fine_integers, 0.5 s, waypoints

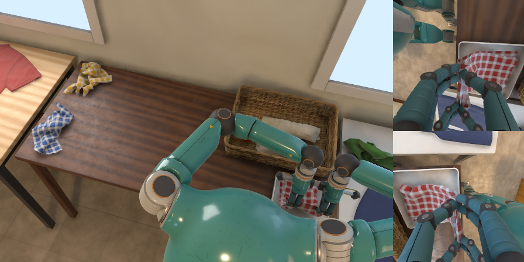R 258 -274 924, -20 0 -98, -98 -1 20, 0, tips 0 -8 146, 12 4 147, -12 4 147. L 256 -166 927, -20 0 -98, 98 0 -20, 0, tips 0 10 145, 12 -4 147, -12 -4 146. Base. Camera -325 37 2050, 56 15 -81, 28 -96 2
25754,-27363,92417,21253,-21037,-2124,0,0,-825,14568,1151,389,14699,-1151,411,14734,25554,-16621,92689,-21192,-21137,2130,0,0,981,14524,1152,-380,14651,-1151,-415,14605,0,0,0

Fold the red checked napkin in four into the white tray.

26293,-27363,88987,21377,-21138,-1975,0,0,-28,14298,1152,-230,14439,-1152,-144,14502,26113,-16562,89306,-21377,-21143,1965,0,0,392,14317,1151,71,14453,-1152,15,14422,4,-2,-1
